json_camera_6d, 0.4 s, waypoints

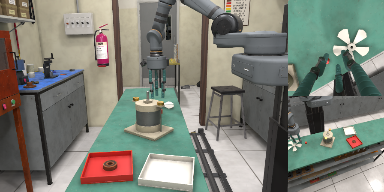R 70 -7 1218, 4 97 23, -6 -23 97, 44. Base. Camera 1232, -3 -97 -24
{"arm": {"position": [0.070, -0.007, 1.218], "rotation": [-0.998, 0.052, -0.046, -0.057, -0.226, 0.972], "gripper": 0.044}, "base": [0.000, 0.000, 0.000]}

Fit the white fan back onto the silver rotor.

{"arm": {"position": [0.095, 0.013, 1.283], "rotation": [-0.998, 0.026, 0.054, 0.047, -0.241, 0.970], "gripper": 0.044}, "base": [0.000, -0.001, 0.000]}
